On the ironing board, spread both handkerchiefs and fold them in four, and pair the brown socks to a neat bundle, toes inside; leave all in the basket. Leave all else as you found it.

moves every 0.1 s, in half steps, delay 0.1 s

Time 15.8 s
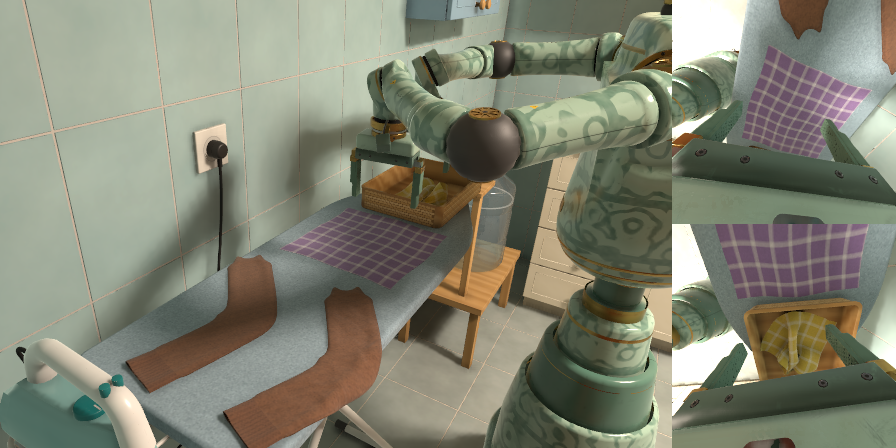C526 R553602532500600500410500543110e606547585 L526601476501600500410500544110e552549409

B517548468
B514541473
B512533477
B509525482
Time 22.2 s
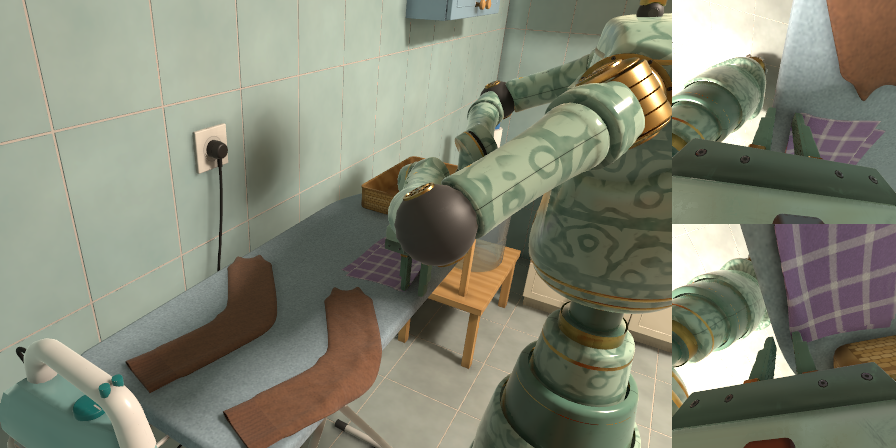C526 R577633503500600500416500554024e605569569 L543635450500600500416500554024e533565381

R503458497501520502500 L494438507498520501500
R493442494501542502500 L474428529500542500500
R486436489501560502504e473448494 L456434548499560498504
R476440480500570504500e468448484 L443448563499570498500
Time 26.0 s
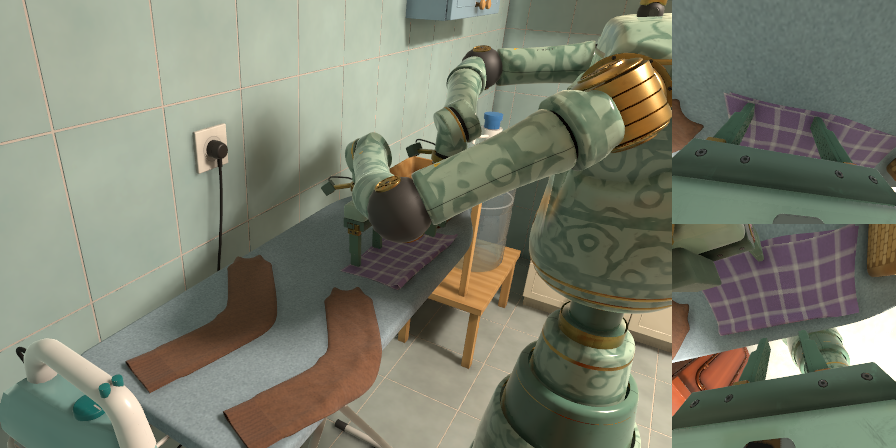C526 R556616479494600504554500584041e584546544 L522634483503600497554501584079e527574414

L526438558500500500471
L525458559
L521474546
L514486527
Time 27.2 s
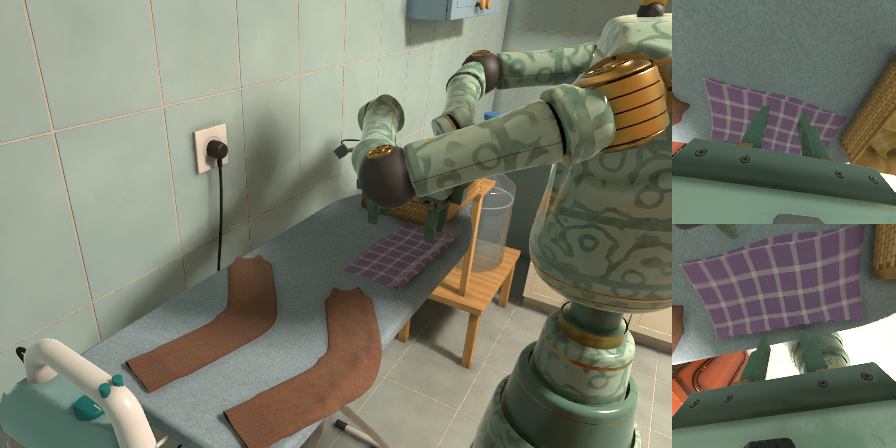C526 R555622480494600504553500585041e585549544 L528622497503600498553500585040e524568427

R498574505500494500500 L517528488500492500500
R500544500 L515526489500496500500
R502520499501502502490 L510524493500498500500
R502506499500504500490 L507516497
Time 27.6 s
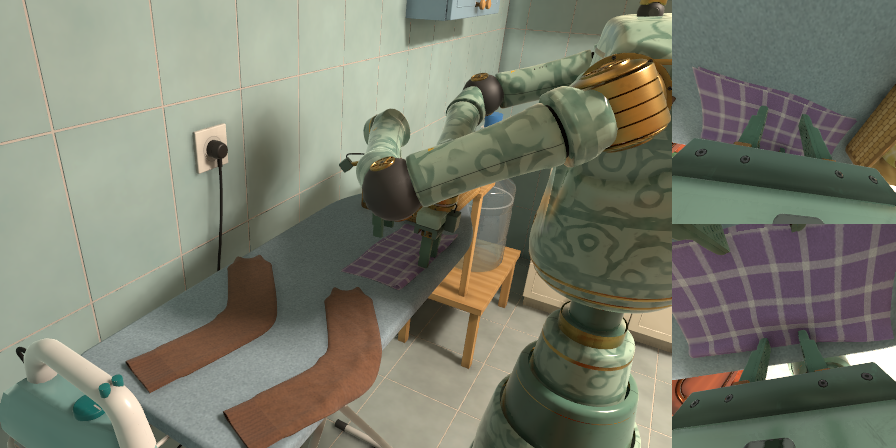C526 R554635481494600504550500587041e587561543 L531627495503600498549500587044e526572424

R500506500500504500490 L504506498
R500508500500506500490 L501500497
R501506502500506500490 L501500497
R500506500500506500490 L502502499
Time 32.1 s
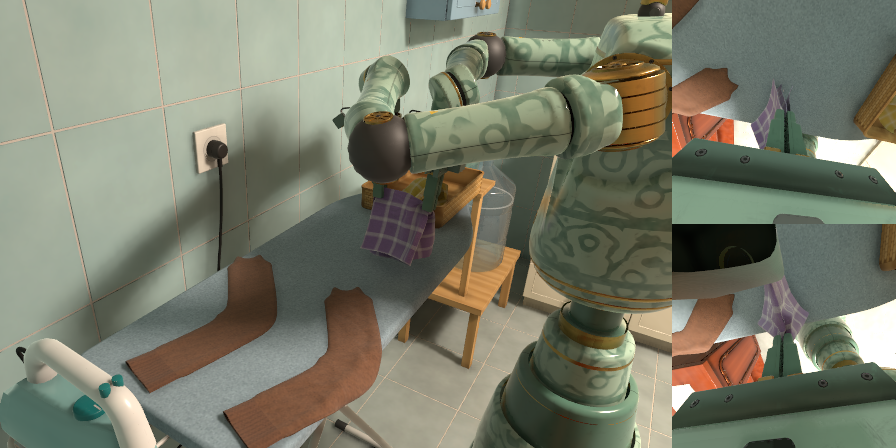C526 R549601467492600500554504584002e582538535 L526603482502600493554505584003e519553415

R532574551 L530574552
R541564561 L541564561502500499500
R547560564502500499500 L547558564
R547558564 L545556565503500501500
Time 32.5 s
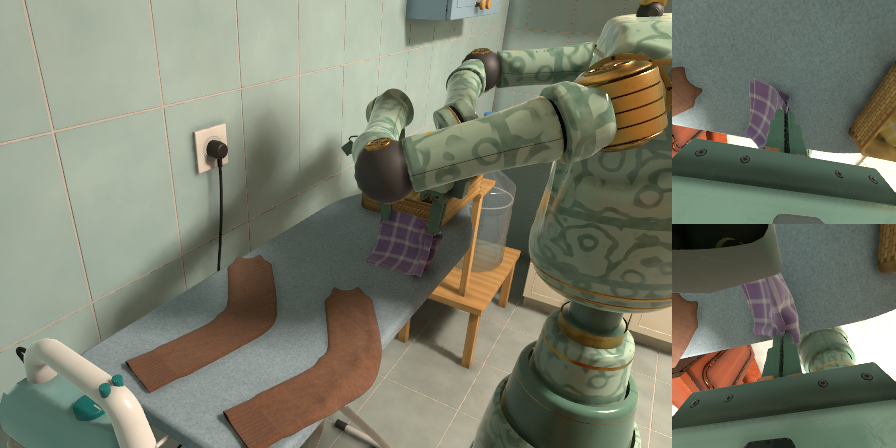C526 R556617479492600501554504584002e584548544 L533619493503600494554503584003e523565424

R545556565504500498500e531538559 L543556566504500500500
R541552561 L541552562504500498500
R538546555 L538546555504500498500
R531536543503500497500 L531536543
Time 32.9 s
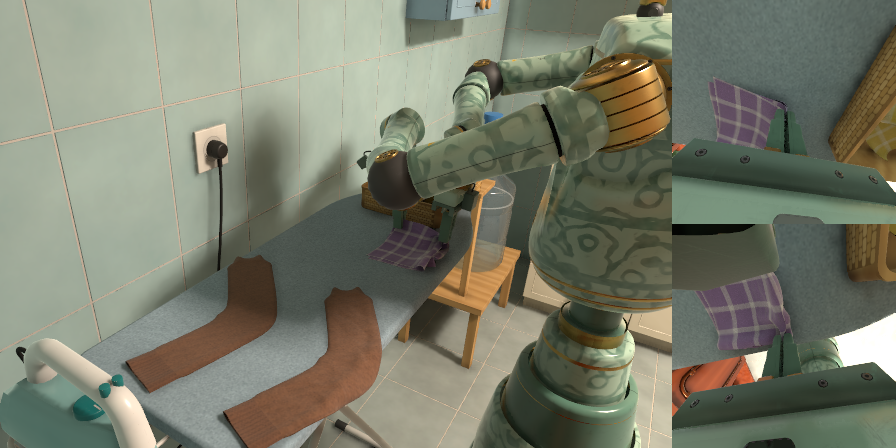C526 R564628492493600502555502584002e591555556 L542630507504600495554502584003e528573437

R522526530503500497514 L521526532504500500513
R516514521 L515514524
R512504517 L513504518
R510500513 L513500514500500500500
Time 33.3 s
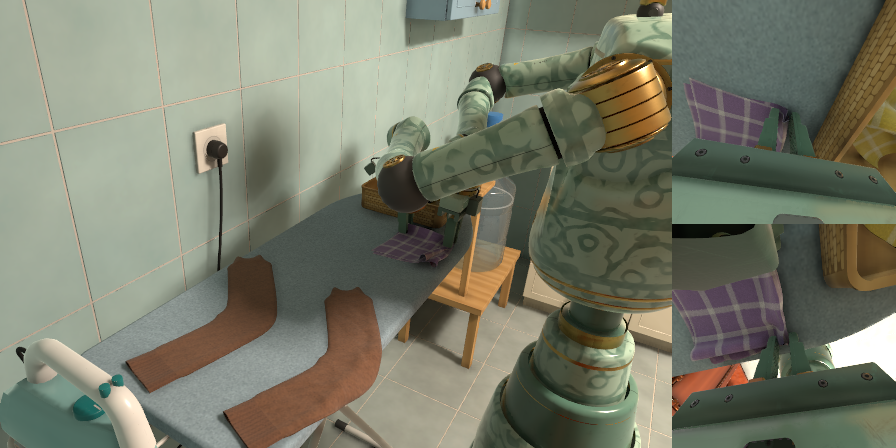C526 R569633498494600504554500584016e595558562 L546635513504600497554500584016e533577444

R508498514500500500504 L510498513500500500504
R508498512 L508498512
R508494512 L507494510
R506472508 L507482506
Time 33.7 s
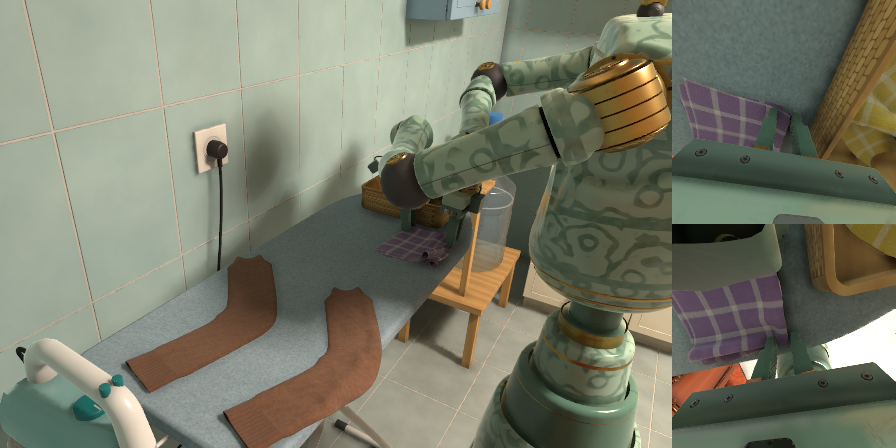C526 R571633501494600503554500584020e597558565 L548635516504600497554500584020e534577447

R503448503500496500500 L503468503500496500500e495490504
R504434505500484500500 L500456500500482500500
R508428514502470499500 L499448498499464498500
R516432530503454501500 L497442497499444498500
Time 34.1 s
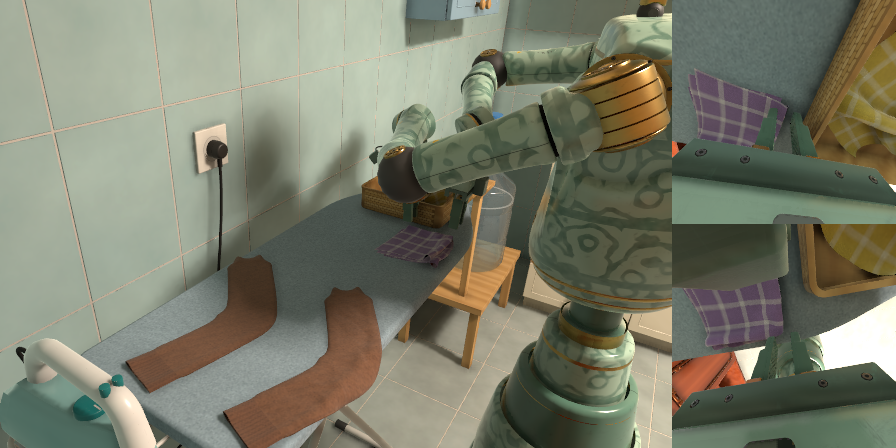C526 R572622503494600503548500588020e597551568 L548628517505600498546500589020e533575448

R522442543502442499500e538468551 L494444496497432497500
R527456556502436499500e553484559 L490446493497426497500
R531468565502436499500e566496563 L482450490497424499500
R531478569502438499500 L474454486497424499500
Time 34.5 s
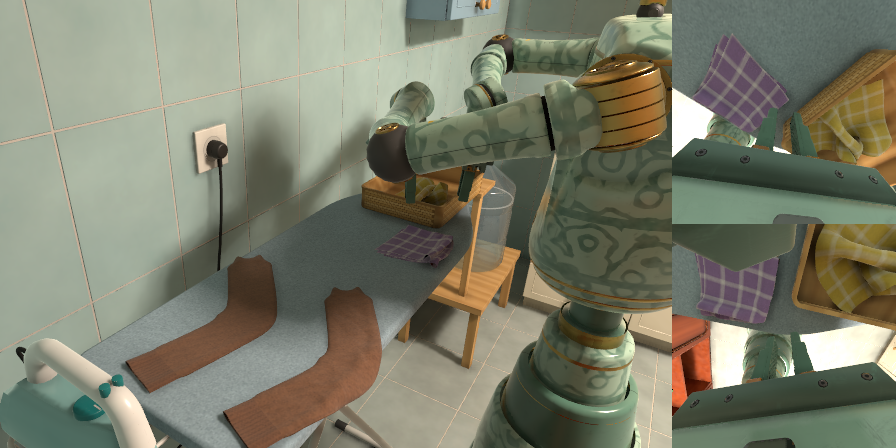C526 R576611513492600501507499600020e604544578 L546616516506600500498500600020e528565447

R526484572502438499504 L476460487498426496503
R516488574504436498500 L505474496498426496500
R504490577504436498506 L536486508497424497500
R496494579504436498500 L553494516496424500500
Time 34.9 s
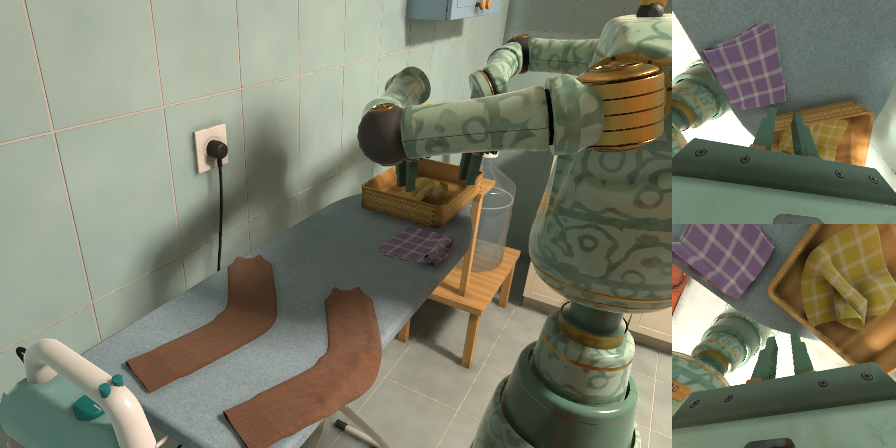C526 R580607529492600499461498592020e621544590 L544609514506600503445501584023e524557443

R490496579504436498508 L553498520496426500504
R482496576504436498500 L550500523497426497500e512486536
R475496575503438501500 L547500527497424497500e515486539
R472498574503436501500 L545500532497424499500e521484546
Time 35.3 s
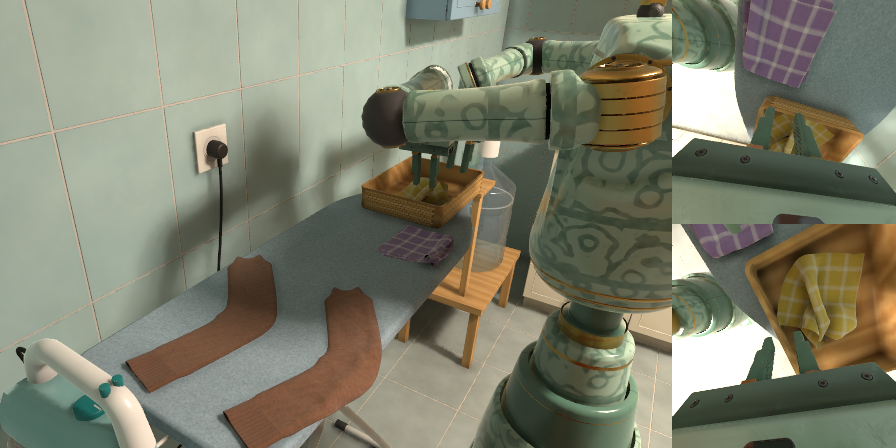C526 R577606546494600497424497565028e633546596 L555609519505600503409503542027e525552450

R469498573504436498504 L541500538497426499503e522478549
R460498562504436498500 L539500542497426499500e525478550
R446500551504436500500 L533502544497424499500
R433502530504436500500 L530500546497424499500
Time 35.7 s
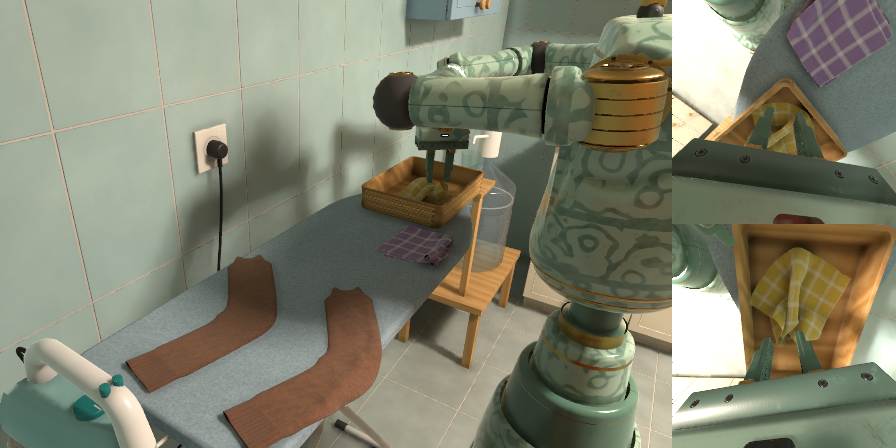C526 R569606560496600496403497523032e636548597 L564609528502600504401503488030e530547460

R426504511505436498500 L528500547497424499500
R422504493506436499500 L528502547497426497500
R422504483504436500500 L526502548497426499503
R427504478504436500500 L523500542496426500500
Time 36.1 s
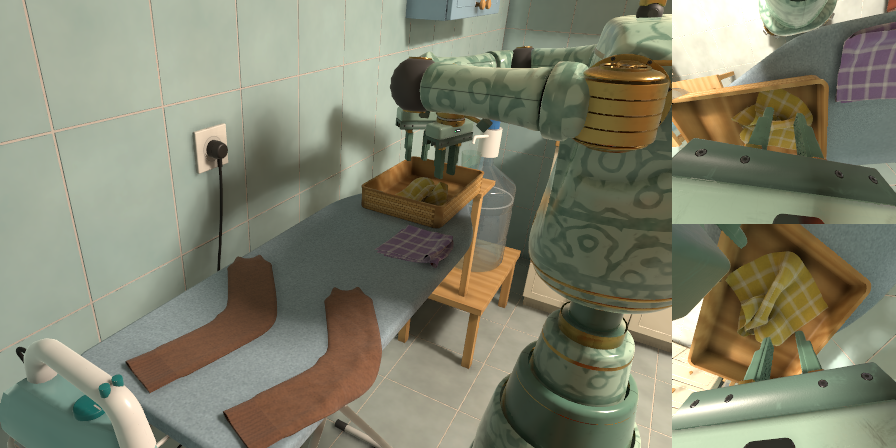C526 R553607562499600498403498477032e624551591 L569610538501600502422502437030e538543471

R434504479504440500500 L518500536496428500500
R454504486504458500500 L513500525499448498500
R474500490503476501500 L508500514500472500500
R486500493503488501500 L503498507501488502500
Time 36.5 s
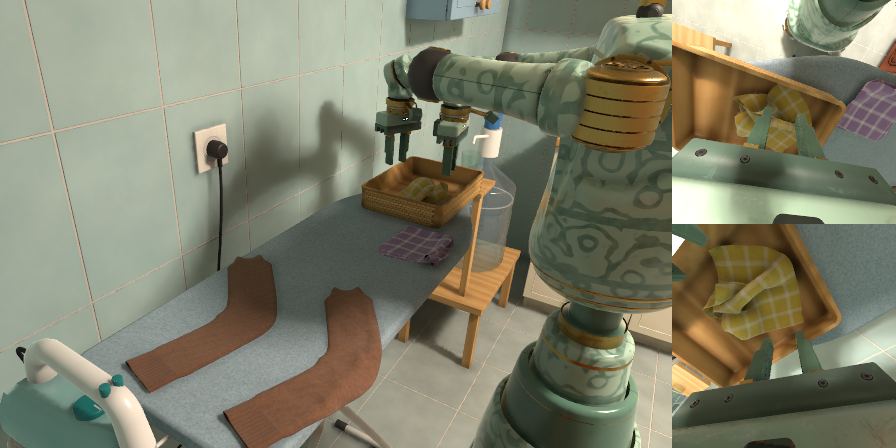C526 R542608559500600500417500444032e611553583 L573610545500600500457500410033e546540479

R493500494500494500500 L503498503500494500500
R497500497500496500500 L503500501500496500500
L500500500
hold
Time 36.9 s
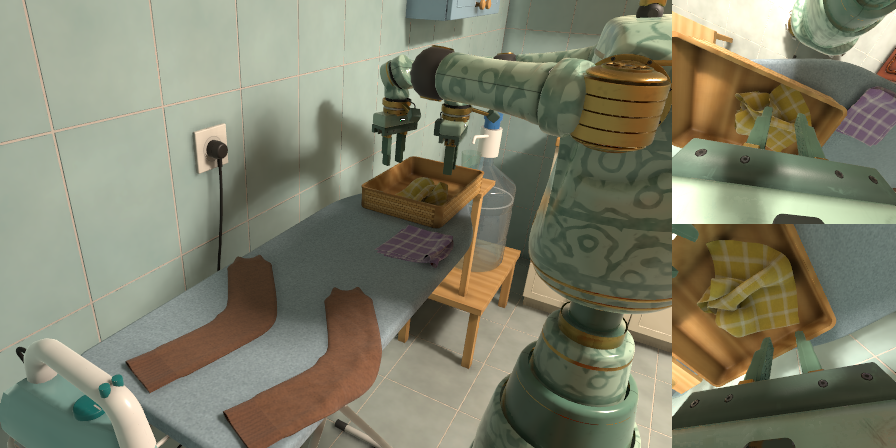C526 R540608558500600500420500439032e609554581 L573610546500600500461500408033e548539480

hold
hold
hold
R502498499
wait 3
R497536503500502500500 L507538490500504500497
R494576507500504500500 L510576484500508500500
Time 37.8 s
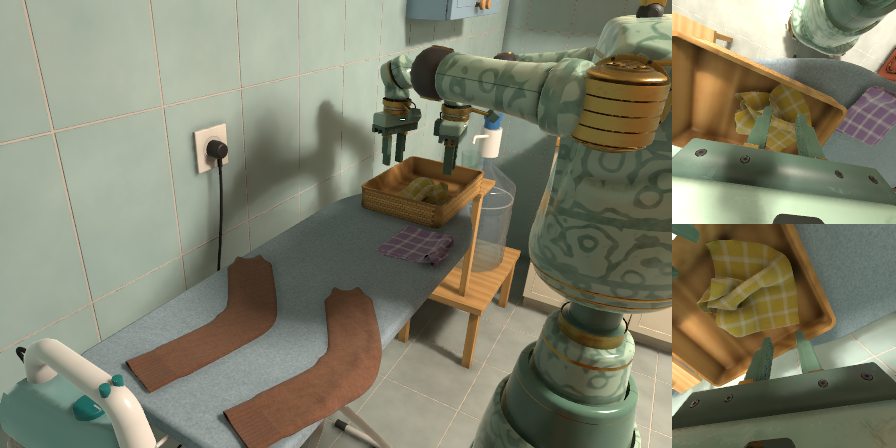C526 R540608558500600500420500439032e610554581 L573610546500600500461500408033e548539480

R495596504500504500500 L508592488500510500500
R497590503 L504588494500510500500
R501576502501502502500 L503576497502508499500
R502556499 L502556499
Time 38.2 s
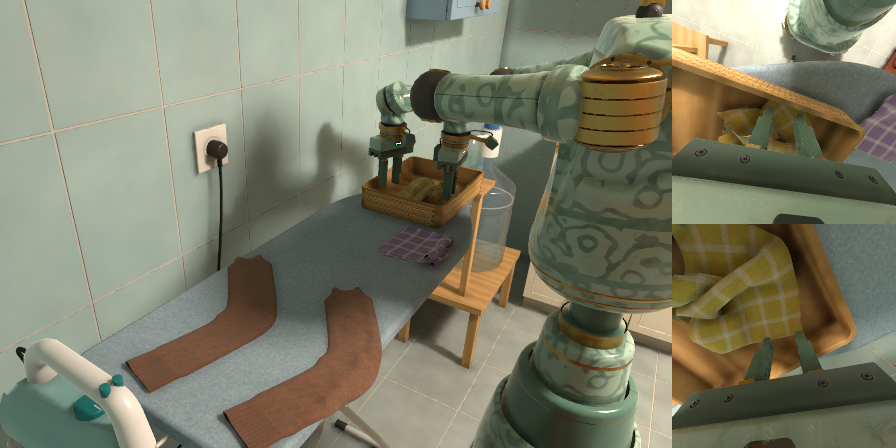C526 R539626559500600500419500442032e609564577 L574628543500600499455499411030e549551480

R502532499500504500500 L500532500501504502500
R501514497500504500489 L500514500501504502490
R500504500501504502500 L502506499500506500500
R500504500500506500490 L500506500500504500490
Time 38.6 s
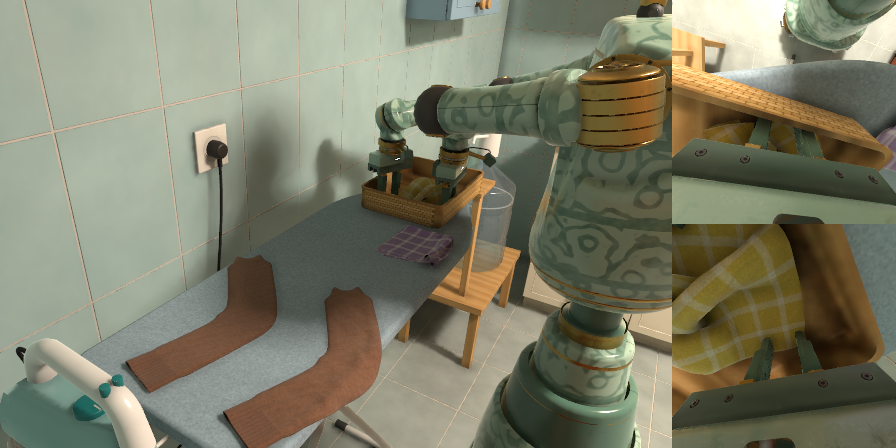C526 R539634559500600500418500443032e609568575 L575635543499600500452500412022e551556480

R501504502500506500490 L500506500502504499490
R501504502502504499490 L500506500502506499494
R501504502502504499495 L500506500500506500495
R501504502499504498494 L501506502500504500500
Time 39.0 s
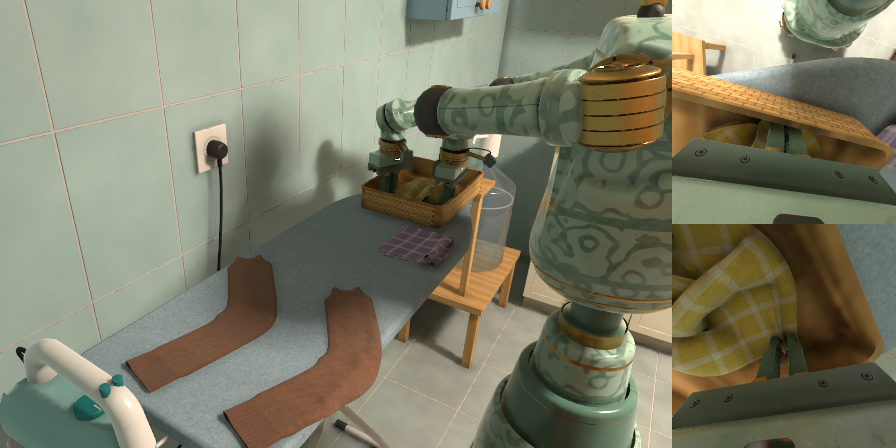C526 R539634559499600500416499446011e610568575 L575635543500600500449500414002e550556480

hold
R500504500500502500500
hold
L500506500
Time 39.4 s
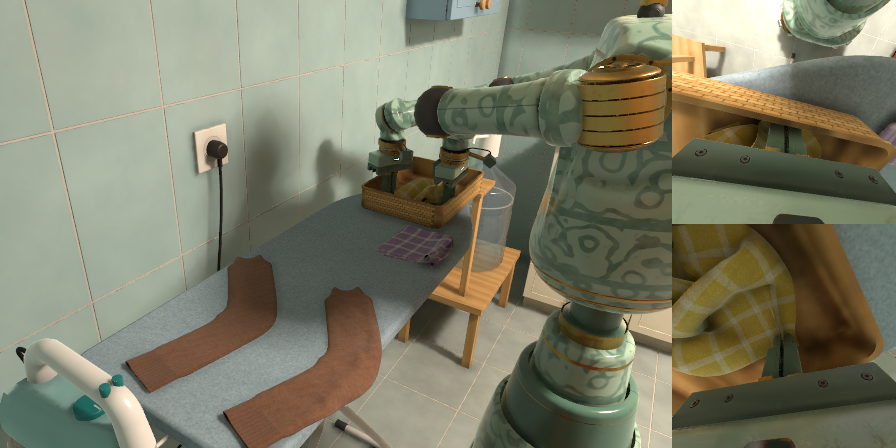C526 R539634559500600500414500448002e609568575 L575635543499600500447500415002e551556480

R503500501 L500502500
R500476500500496500500 L499478498499496498500
R499448498500492500500 L500450496499494498500
R498428496500496500500 L499428494500498500500
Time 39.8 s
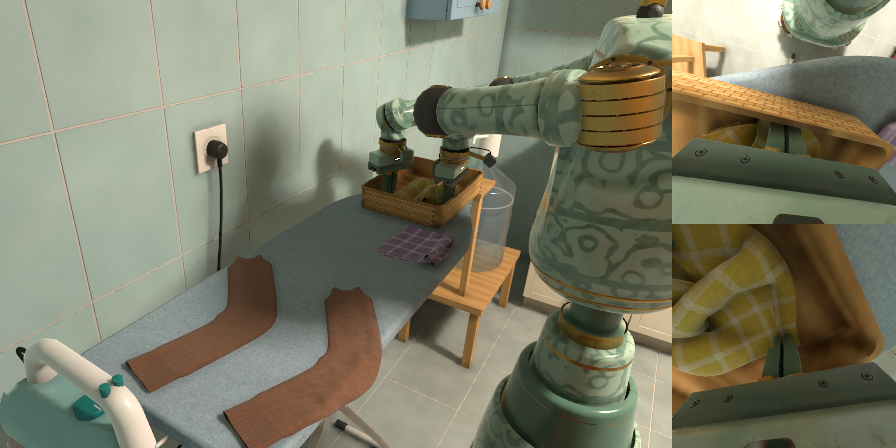C526 R539632559500600500415500447002e610567576 L575634543500600500448500414002e550555480

R499422498502502499500 L498420490501506502500
R501418506500512500500 L496418482501520502500
R503414512501520502500 L494416472501534502500
R507412510501524502500 L488414459501544502500
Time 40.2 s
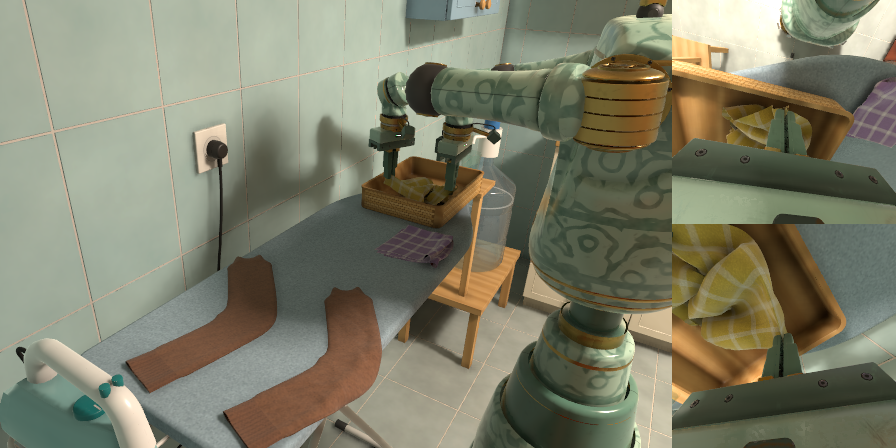C526 R539616559499600500414499449002e609559579 L574618541499600501444500417002e545545478

R510410502501528502500 L483412448500550504500
R510412493502530504500 L477412436500554504500
R513416485502532504500 L473414425500558504500
R518422472501534502500 L467422412498560505500
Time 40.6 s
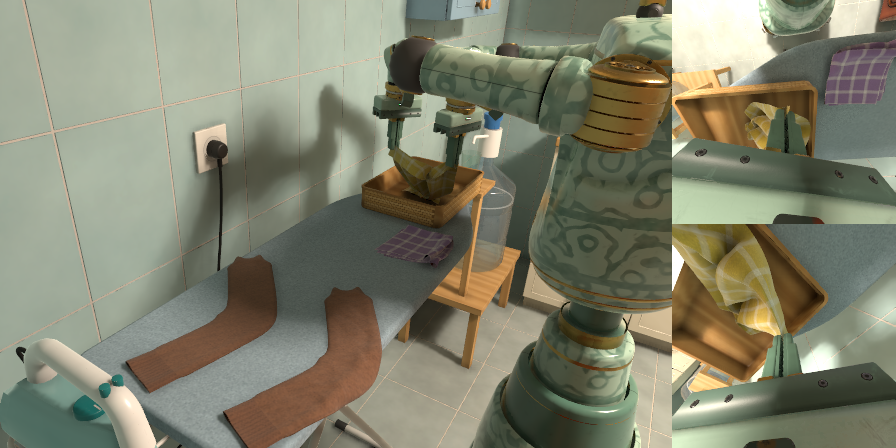C526 R540597560497600502406498467002e611547584 L570599531497600502419499441002e536533468

R519428460499534503500 L463428403498562505500e452468414
R523438448500534504500 L458438396498564505500e450484400
R526446440500536504500 L453448392496566506500
R529456432500536504500 L449456391497566508500
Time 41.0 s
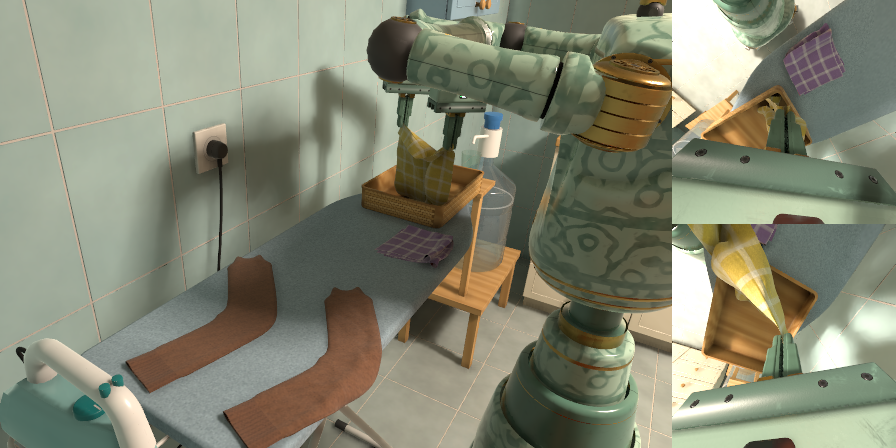C526 R545582553494600503401495491002e612535585 L563584511495600504402496483002e525526449

R530458425500536504500 L446458395497566508500
R533462422500536504500 L445462398497564508500
R532464420498534505500 L443466403495562509500e489512384
R528468417498532505500 L443468412494560507500e497520392
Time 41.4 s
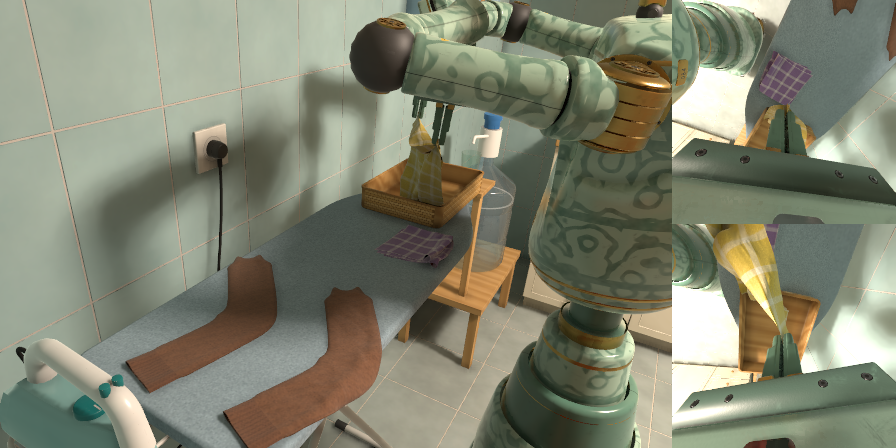C526 R551573538492599506402491518002e611523582 L552575489492599506405491530002e519526424

R527470418497532503500 L442470421494558507500
R522474418497530503500 L443476427495554509500
R518476419497528503500 L442478434497550508500
R511484427499524503500 L444486444496544506500
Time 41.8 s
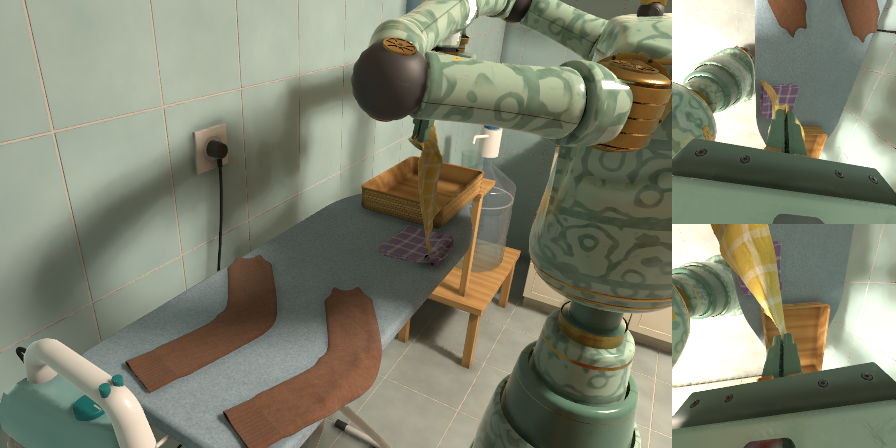C526 R557567521489599507409488540002e608512575 L540568472490599507426488566002e520530403

R501490440499518503500 L452492456496534506500
R498496461499512503500 L466496474497522503500
R500498480 L483498488
R502498495498502501500 L496498495498504501500
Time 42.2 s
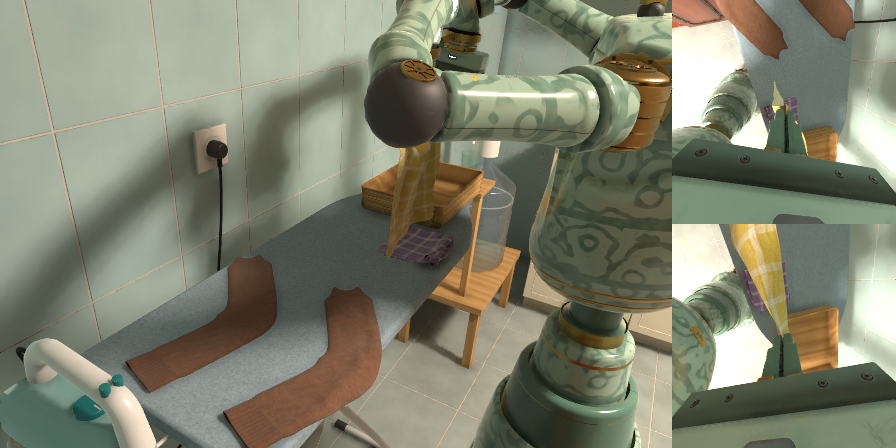C526 R558564508489599508416486553002e603505565 L530566462489599508446487583002e523533391

hold
hold
R500500500
L500500500
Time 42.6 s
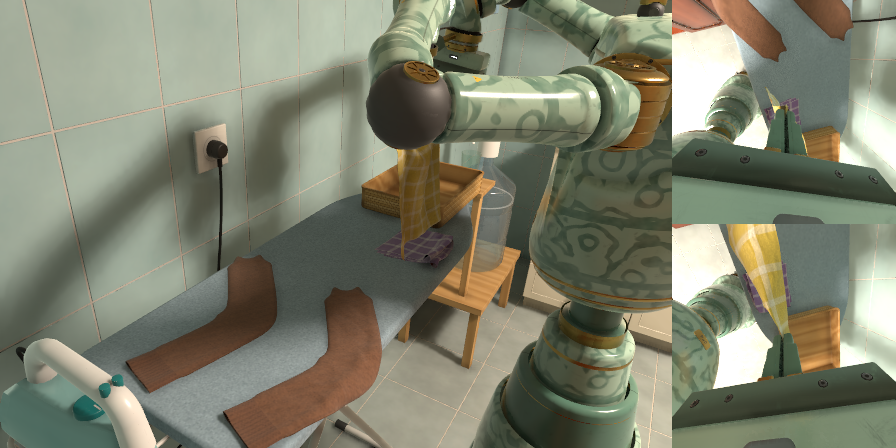C526 R558564507488599508417486554002e603505565 L529566462489599507448488584002e524533390

hold
hold
hold
hold
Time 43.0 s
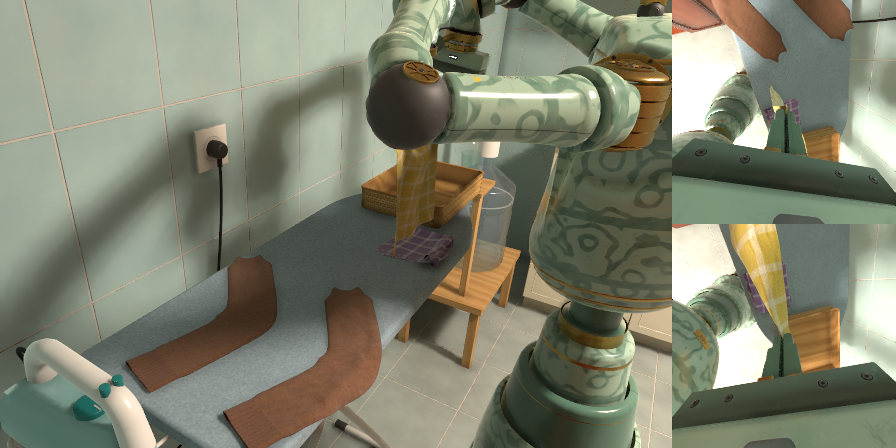C526 R558564507488599508417486554002e603505565 L529566462489599507448488584002e523533390

hold
hold
hold
hold
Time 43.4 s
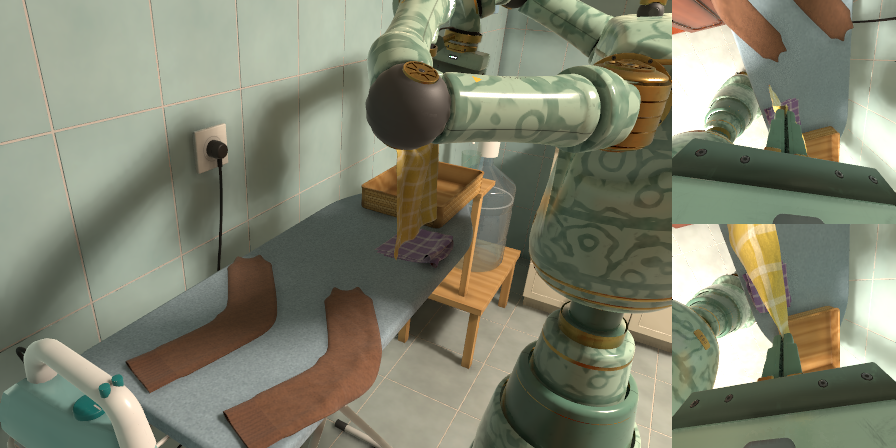C526 R558564507488599508417486554002e603505565 L529566462489599507448488584002e523533390

hold
hold
hold
hold
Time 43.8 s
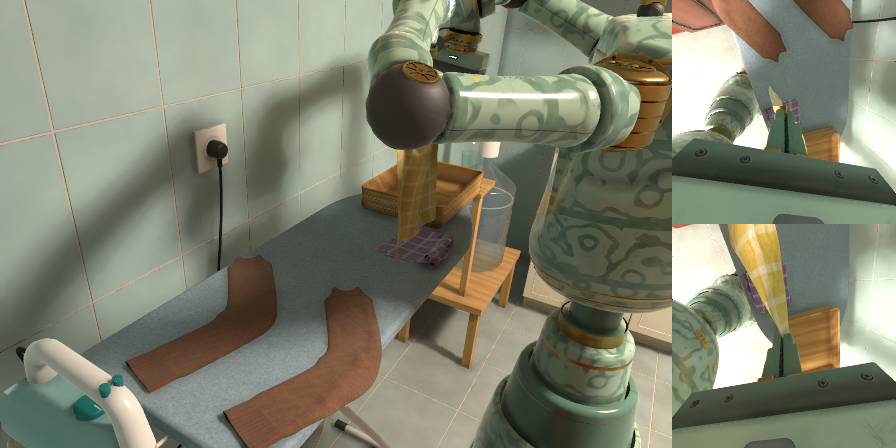C526 R558564507488599508417486554002e603505565 L529566462489599507448488584002e523533390

hold
R495540502501500502500 L495540504
R486578508502500504500 L485578511501500502500
R468588521500500504500 L466588522e498572510
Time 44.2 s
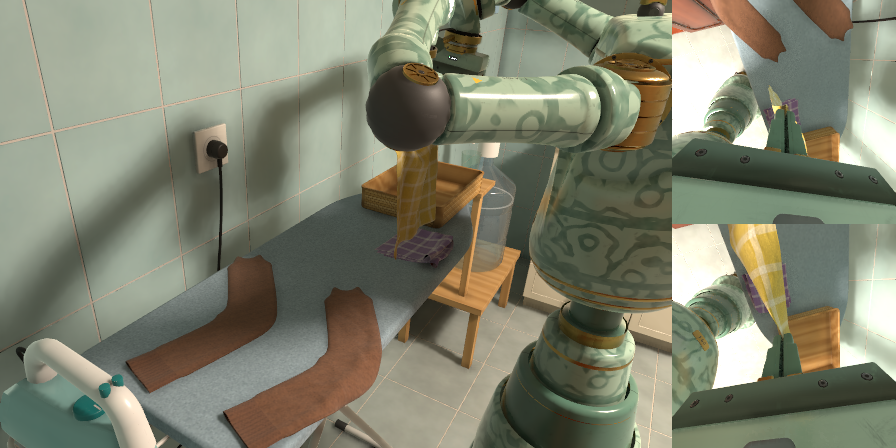C526 R558567507488599508417485554002e602507565 L529569462488599507448488584002e523535390

R453578532500500504500 L451576533503500501500
R446570540500500504500 L443570539
R442566542500500504500 L442564542
R439566541501500506500 L439564541
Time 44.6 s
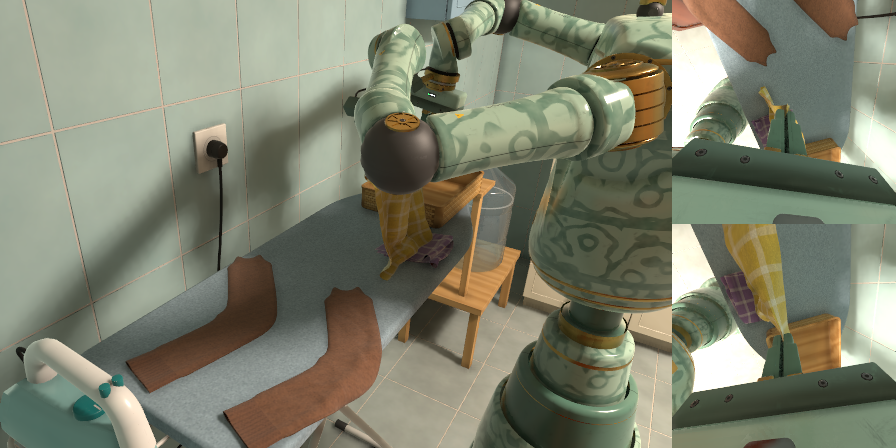C526 R549585513485599508417483554002e598520568 L519587468488599508448487584002e523550394

R439568541 L438564541502498504500
R441566540502500505500 L438566541
R442564542 L439566541503500503500
R439564541501500506500 L439564541
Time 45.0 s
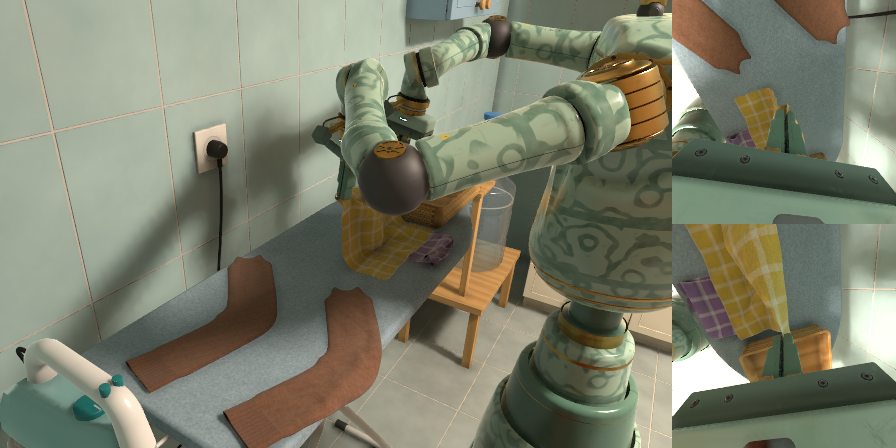C526 R536599521483598508418481554002e596534568 L506601476488599507447487584002e523560402

R439566541501500506500 L438564541
R439566541501498506500 L438564543502500504500
R440566542501498506500 L438564543
R440564542501500506500 L438562541
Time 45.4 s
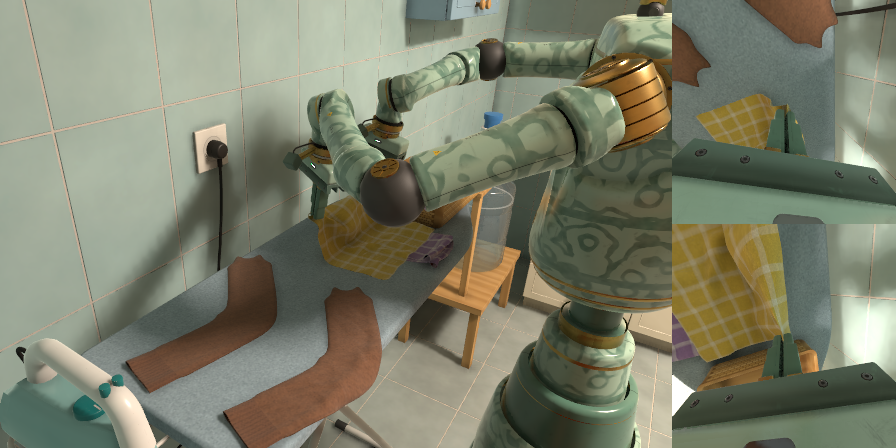C526 R523614530480598508418478553002e594546565 L494616484488599508448487584002e524569413

R439564541501500506500 L439562541503500503500
R442558537501500506500 L443558539
R449552534501500508500 L448552535502498505500
R463538525 L460538527
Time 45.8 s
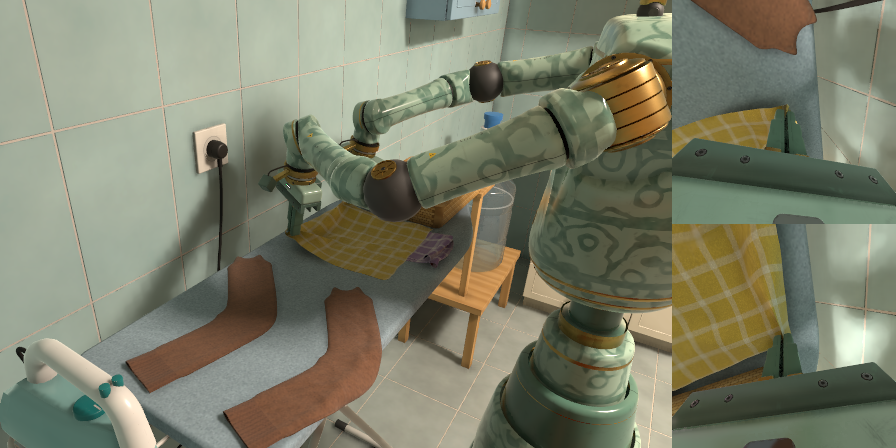C526 R510628538477597508419476553002e590557555 L481630493488599509448486584002e527573427

R473524519502500505514 L473524519502500504514
R478512514 L478510514
R481504511502500504515 L481502511501500502510
R484502509 L485500511
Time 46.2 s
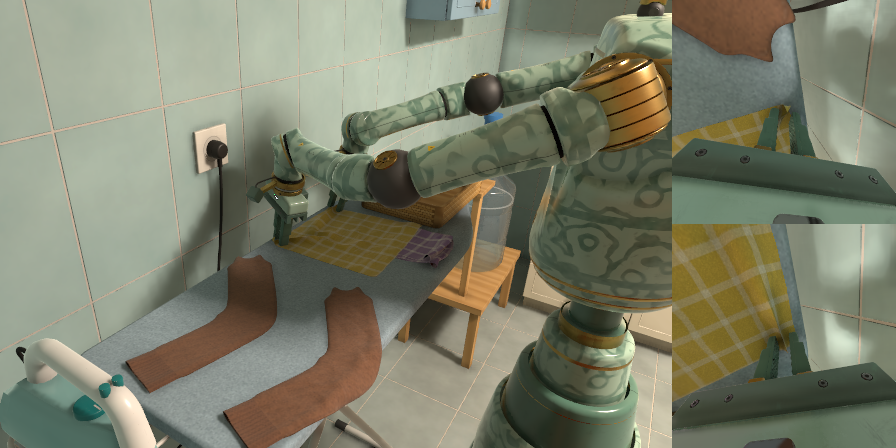C526 R504634542474596509419473553016e588561545 L475636497486599509448485584016e528572438

R486504508500500500510 L487500510501500502509
R487504510 L484500509
R492500506 L487496506500498500500
R497470503498502496500e498486521 L495466502499492498500
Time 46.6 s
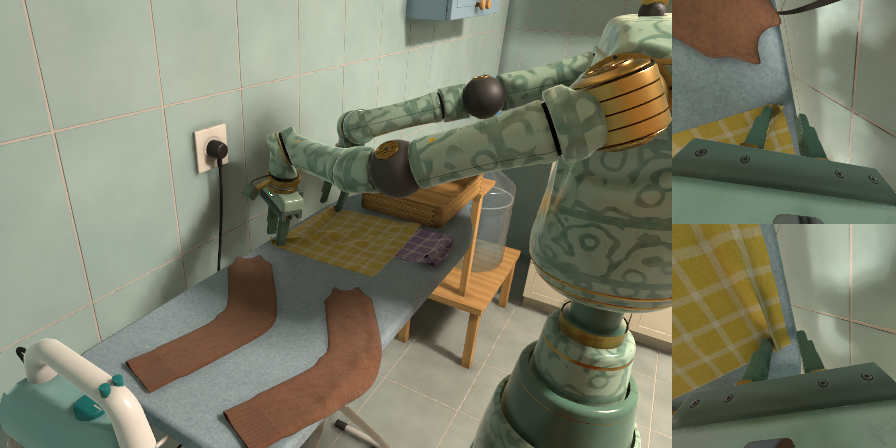C526 R501633544474596509419473553036e585560534 L472636499486599509448485584035e529570442

R504438498496502491500e502470554 L507432497499484494500
R524424485494500487500e510466575 L525422478499478492500
R542430472493500485503e517468576 L540430462498474490503
R560438467494500483504 L552442450496472486504
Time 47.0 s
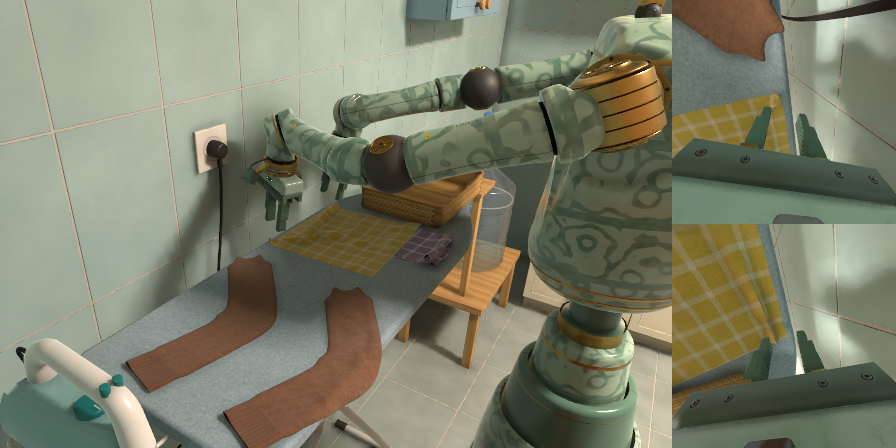C526 R503624543480598507418479554036e585556543 L473625497488599507439487578035e526568439

R573446458493500479500 L563448441495468485500
R575456457493500479500 L565458440493468485500
R563466465492500482500 L554468449494474487500
R542478477493500485500 L535480466495480489500
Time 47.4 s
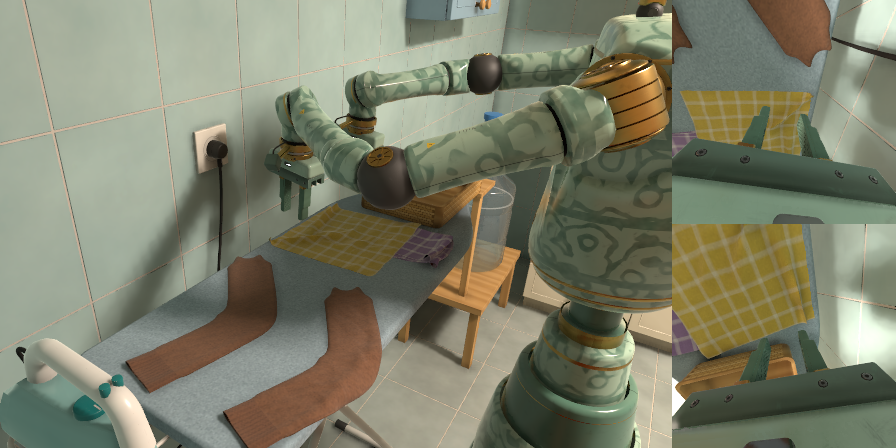C526 R516612535492600503416492554040e590551556 L485614486495600503422494563039e524567423

R523486487496500491500 L520488482497486493500
R512492492498500495500 L511494491498494495500
hold
hold
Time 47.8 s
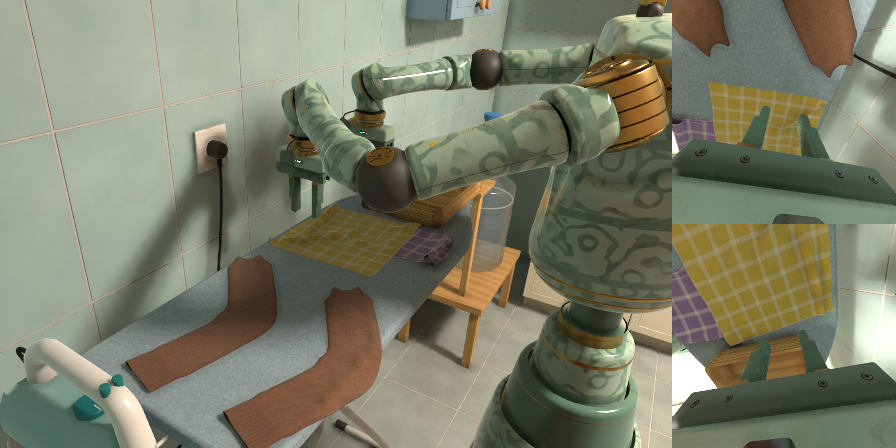C526 R522609532499600500416499554040e591549559 L490611482499600500416499554039e523566418

hold
R509538500500496500500 L517536499500494500500
R517576503500490500500 L534574498500488500500
R518594505500488500500 L535592495500486500500
